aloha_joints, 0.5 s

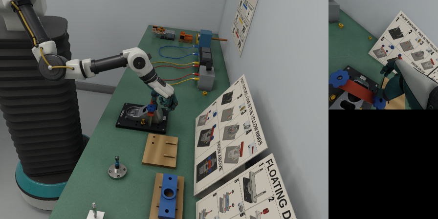R joints 18 30 87 18 -70 20, 525 -454 938, 0 1 -100, 93 -36 0, 43, tips 23 19 125, 24 78 126, 6 77 126, -10 40 66, -21 40 59. Torso joints 442. Base. Camera 277 -1221 1511, 26 77 -59, 96 -25 10
[0.311, 0.522, 1.512, 0.307, -1.215, 0.345, 0.45, 0.023, 0.019, 0.125, 0.024, 0.078, 0.126, 0.006, 0.077, 0.126, -0.010, 0.040, 0.066, -0.021, 0.040, 0.059, 0.442, 0.000, 0.000, 0.000]

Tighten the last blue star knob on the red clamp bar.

[0.217, 0.613, 1.586, 0.375, -1.193, 0.384, 0.45, 0.010, 0.018, 0.124, 0.024, 0.078, 0.126, 0.006, 0.078, 0.126, -0.010, 0.040, 0.066, -0.021, 0.040, 0.059, 0.442, 0.000, 0.000, -0.001]
